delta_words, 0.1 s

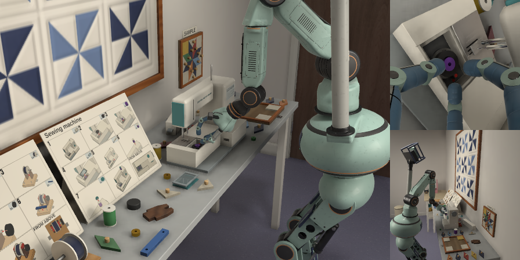R 33 709 1599, -67 71 23, -4 -33 94, 26, tips 0 -21 147, 17 10 146, -19 11 147. Base. Camera 817, 0 39 92, 100 0 0

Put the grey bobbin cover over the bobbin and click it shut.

R right 4 up 3 near 2 tipaway 0 open 1t500499500i501500500m500500500 B500500500
